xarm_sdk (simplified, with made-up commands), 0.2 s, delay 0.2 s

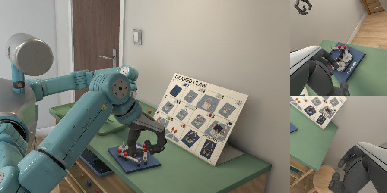R 490 -392 208, 1 0 -100, 99 15 1, 8, tips 18 30 107, 18 63 108, 6 43 74. L 565 92 92, 0 0 -100, 11 99 0, 24, tips 16 -20 113, 16 -74 114, 6 -44 73. Base. Camera 272 -1008 574, 30 90 -30, 95 -30 5
right.set_servo_cartesian([490.2, -391.9, 207.8, 179.7, 0.0, 98.5])
right.set_gripper_position(70)
right.move_thumb(17.7, 30.4, 106.6)
right.move_index(17.7, 63.3, 108.0)
right.move_middle(6.4, 43.2, 73.7)
left.set_servo_cartesian([565.1, 91.9, 91.7, -179.9, 0.0, 173.6])
left.set_gripper_position(214)
left.move_thumb(15.9, -19.6, 113.2)
left.move_index(16.3, -74.0, 113.5)
left.move_middle(6.1, -43.5, 72.6)
base.move(0.0, 0.0, 0.0)

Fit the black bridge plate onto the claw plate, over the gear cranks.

right.set_servo_cartesian([490.2, -391.9, 207.8, 179.8, 0.1, 98.5])
right.move_thumb(17.7, 29.7, 106.7)
right.move_index(17.7, 63.2, 107.9)
right.move_middle(6.4, 43.3, 73.9)
left.set_servo_cartesian([592.7, 192.0, 90.9, -180.1, -0.1, 186.2])
left.set_gripper_position(190)
left.move_thumb(15.8, -24.8, 106.7)
left.move_index(16.6, -69.2, 107.0)
left.move_middle(6.1, -43.6, 73.2)
base.move(0.0, 0.1, 0.0)
